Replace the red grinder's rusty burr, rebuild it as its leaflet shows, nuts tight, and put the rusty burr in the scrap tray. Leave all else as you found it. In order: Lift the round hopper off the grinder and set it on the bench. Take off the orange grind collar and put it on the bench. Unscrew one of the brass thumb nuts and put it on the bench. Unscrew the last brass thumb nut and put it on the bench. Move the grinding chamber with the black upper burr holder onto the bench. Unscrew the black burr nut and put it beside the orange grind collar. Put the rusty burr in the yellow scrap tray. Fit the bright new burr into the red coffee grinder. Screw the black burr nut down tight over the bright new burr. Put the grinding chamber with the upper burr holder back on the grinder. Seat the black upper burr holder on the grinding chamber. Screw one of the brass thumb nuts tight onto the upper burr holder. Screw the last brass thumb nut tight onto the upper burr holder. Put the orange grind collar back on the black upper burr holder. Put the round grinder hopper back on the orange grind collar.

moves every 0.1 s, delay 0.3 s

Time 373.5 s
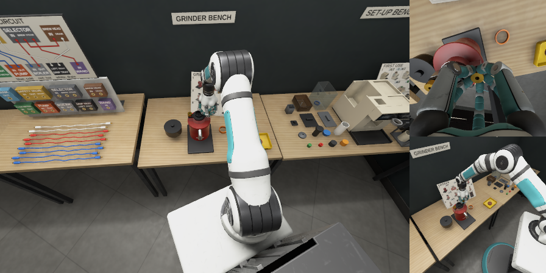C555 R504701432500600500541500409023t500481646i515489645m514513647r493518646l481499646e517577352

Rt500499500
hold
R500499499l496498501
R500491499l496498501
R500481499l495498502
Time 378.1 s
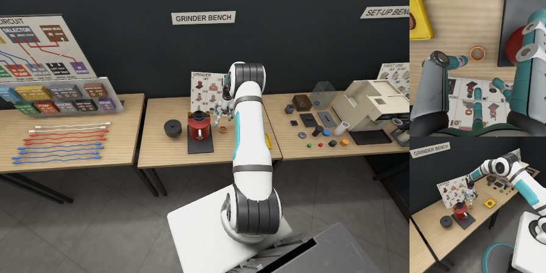C555 R531719440500600500433500575067t500457646i610464631m524533646r476533646l388464630e530590359

R500519499501492500500
hold
hold
hold
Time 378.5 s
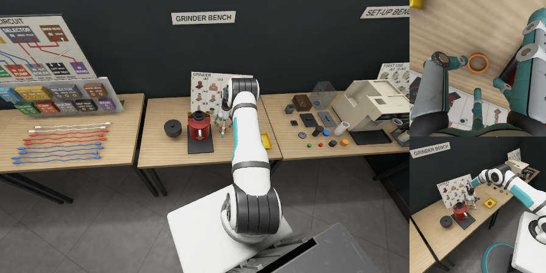C555 R532738440500600500411500545070t500457647i611464631m525535647r475535647l388464629e530606364

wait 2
R500501499
R500508499
R500517499
R500523499
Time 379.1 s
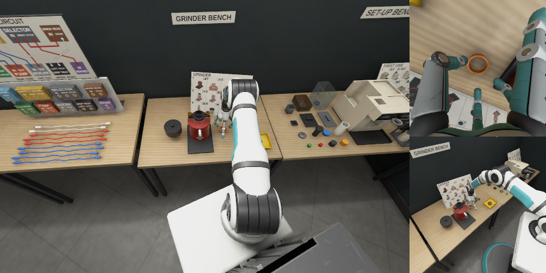C555 R532739440500600500410500544071t500457647i611464631m525535647r474535647l388464629e530607364

R500523500500500500500
R500520499
R500515499t500502500i502500498m499498500r501498500
R500508499t500505500m497496500r503495500
